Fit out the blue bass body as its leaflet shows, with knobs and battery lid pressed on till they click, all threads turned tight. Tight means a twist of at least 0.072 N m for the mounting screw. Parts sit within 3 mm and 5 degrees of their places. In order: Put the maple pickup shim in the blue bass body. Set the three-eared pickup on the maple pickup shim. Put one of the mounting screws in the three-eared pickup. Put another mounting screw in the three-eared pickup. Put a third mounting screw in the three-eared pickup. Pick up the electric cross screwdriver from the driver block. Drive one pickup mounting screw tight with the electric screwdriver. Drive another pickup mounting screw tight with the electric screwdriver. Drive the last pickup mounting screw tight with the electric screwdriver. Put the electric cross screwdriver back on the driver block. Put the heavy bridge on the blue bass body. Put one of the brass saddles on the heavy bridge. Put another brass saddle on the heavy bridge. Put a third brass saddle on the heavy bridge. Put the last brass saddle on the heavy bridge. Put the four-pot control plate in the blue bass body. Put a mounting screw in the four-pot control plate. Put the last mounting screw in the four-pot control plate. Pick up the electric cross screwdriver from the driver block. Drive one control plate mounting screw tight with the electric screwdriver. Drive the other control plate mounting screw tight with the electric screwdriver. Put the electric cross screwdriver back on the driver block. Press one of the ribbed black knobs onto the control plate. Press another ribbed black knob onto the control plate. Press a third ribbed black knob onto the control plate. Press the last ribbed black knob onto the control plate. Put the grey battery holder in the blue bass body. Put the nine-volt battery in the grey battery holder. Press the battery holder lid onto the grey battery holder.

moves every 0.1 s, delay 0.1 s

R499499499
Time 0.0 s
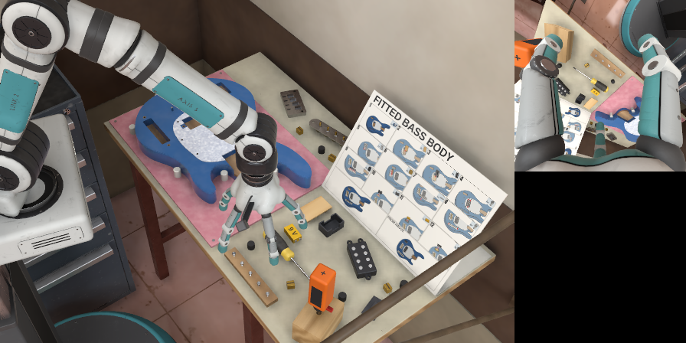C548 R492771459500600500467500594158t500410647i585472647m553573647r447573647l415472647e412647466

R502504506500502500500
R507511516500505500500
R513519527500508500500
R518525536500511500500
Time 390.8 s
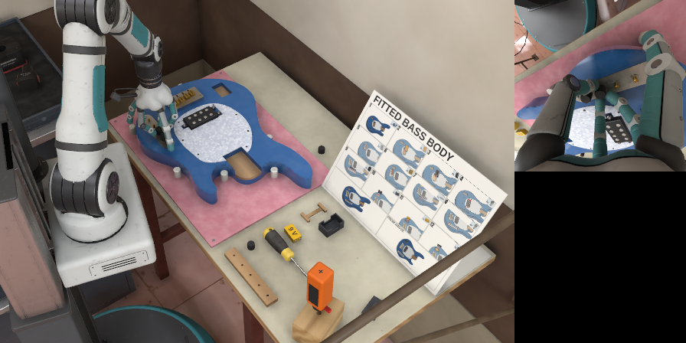C548 R422821582501599487570509571022t500481646i590471645m511516647r488515647l410471645e411683523

Rt500499500i516495491m501500500l484495491
R500496499i515495490r500501499l485495490
R500491499501500500500i513496490l489497492
R500488498505500500500i509497493l491497492
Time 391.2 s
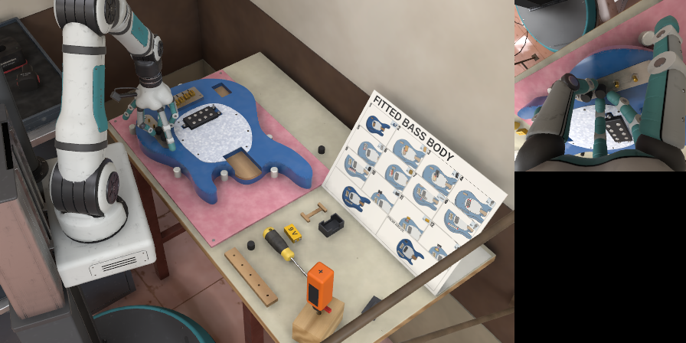C548 R422819582501599488570508571024t500480646i608465634m512516647r488516646l393465634e411682522

R500488497511500501500i506498495l493498494
R500491497511500501500i503499497
R500495498
Ri503499497
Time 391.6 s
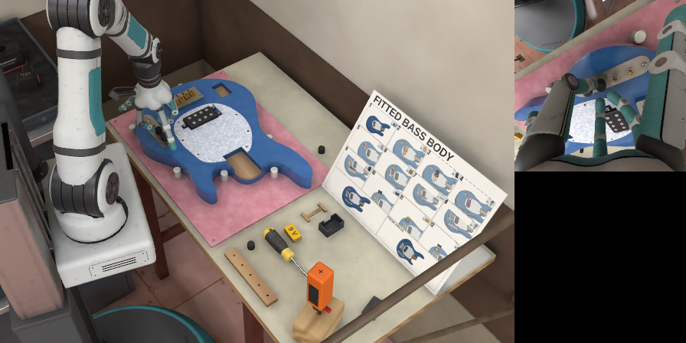C548 R422816582500600500570500571024t500480646i610464632m512516647r488516646l388464630e410678514

Ri503499498l499500499
hold
Ri502500498
Rt500501500m499499500r501499500
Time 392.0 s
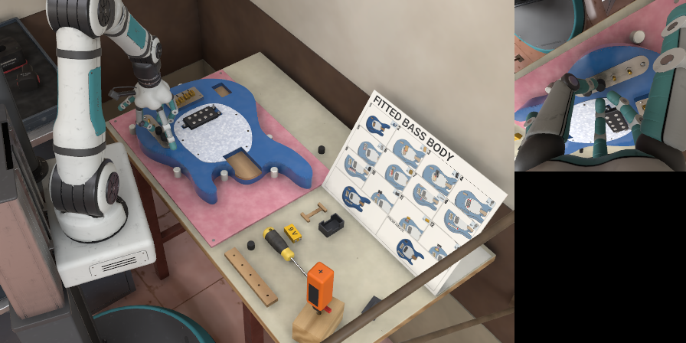C548 R422816582500600500570500571024t500480646i612464630m511516647r488516646l387464629e410678514

Rt500504500i501500499m497496500r503496500
hold
Rt500504500m497496500r503496500
Rt500504500m497496500r503496500
Rt500504500m497496500r503496500
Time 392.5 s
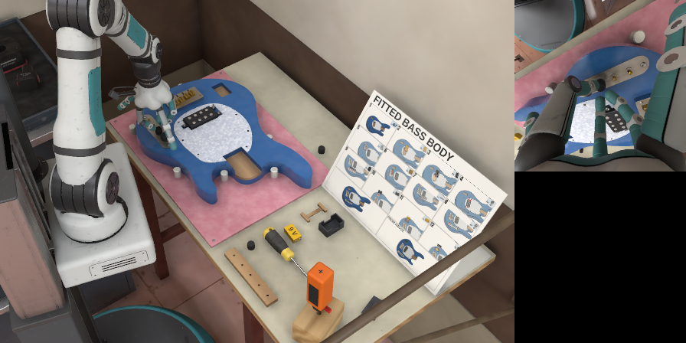C548 R422816582500600500570500571014t500485646i613464629m509512647r491512647l387464629e410678514

Rt500504500m497495500r503496500
Rt500504501m497495500r503496500
Rt500504500m496494501r504495500
R500499499501500500500t500505500m495494501r505494502
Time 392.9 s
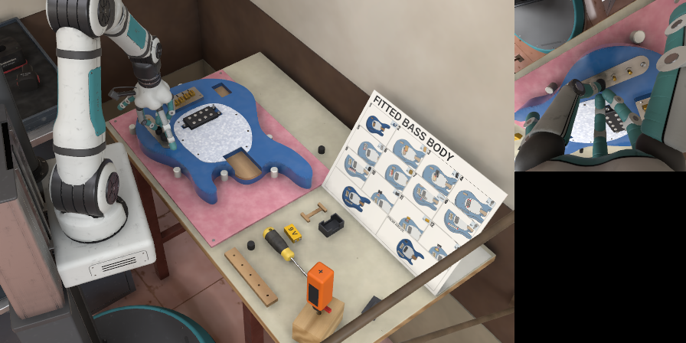C548 R422816582500600500570500571005t500490647i613464629m507507648r493508647l387464629e410678514

Rt500505499
R500502499t500509495i498500502m490490494r507492492l502500502
R500505499t500520486i496501504m483480486r515482483l503501503
R500506499t500523482i494502505m481477482r517480480l506502505
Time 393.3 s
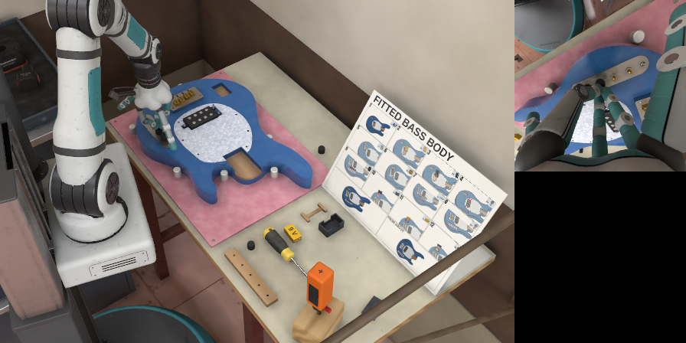C548 R422817582500600501570499571000t500495646i611464630m506504650r494504649l389464630e410678515

R500508497t500516489i494502505m485483487r514486488l506502505
R500510497t500509494i494502505m489490492r509492493l506502505
R499513497t500502498i494502505m494496496r505498497l506502505
R499515497t500500499i494502504m494498497r504500498l506502504
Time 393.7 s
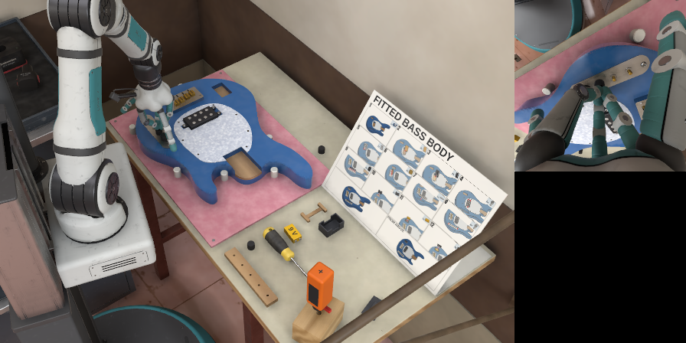C548 R422818582501600501570498571000t500494646i604466636m506503650r494503647l396466636e411678516

R499517497i495502504m495499498r504500499l506502504
R499517496i498501501r504501500l505502503
R498517495t500502499m495500499l502501501
Ri502499498l499500500
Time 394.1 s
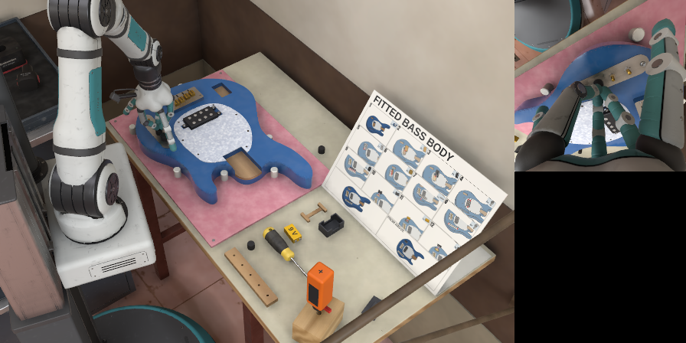C548 R422818583501600502570498571000t500492646i601467639m505501649r493502647l400468639e411679516

Rt500502499i501500499r504502500l498499499
R498513495i501500499m495501499l498499499
R498508495t500501498r504503500
R499504496r504502500
R499500496t500501499l499500499
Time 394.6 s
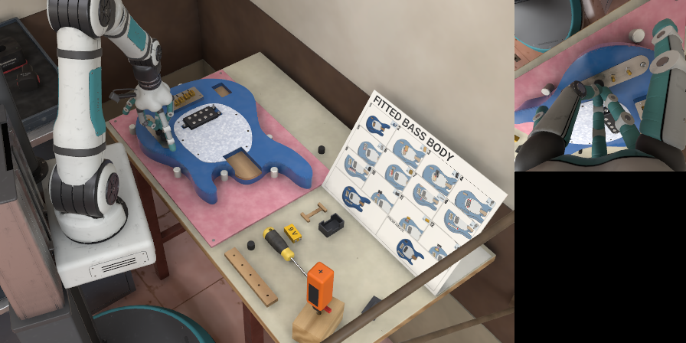C548 R422818583501600501570499571000t500492644i601468638m505503650r493504647l400467639e410679515

Rm496500499
R500500497
hold
hold
R500498498i501499500
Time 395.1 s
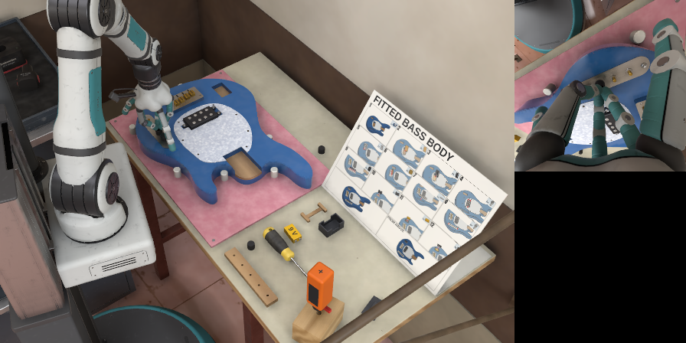C548 R422817582500600501570499571000t500492645i601468638m506504650r493505648l399467638e410678515

R500494498t500497500i503499498m498503499r501503499l497499498
R503486496500502500500t500489502i508497494m504510500r496510500l492497494
R509481492500505500500t500485502i510497492m509517500r491516501l489496492
R522485481500512500500i509497493m508514498r493513500
